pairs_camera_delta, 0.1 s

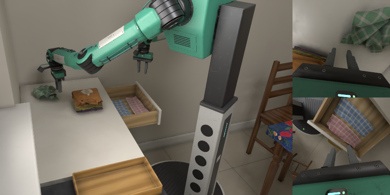R -25 -161 1714, -7 87 49, -95 -20 23, 33. L -502 -50 1623, -5 88 48, -51 -44 74, 31. Base. Camera 1633, 7 -87 -49

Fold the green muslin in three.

R: position x=+0 y=+0 z=+0 rotation rx=+0.0 ry=+0.0 rz=-0.1 | L: position x=-13 y=+16 z=+11 rotation rx=+0.6 ry=-2.3 rz=-0.7
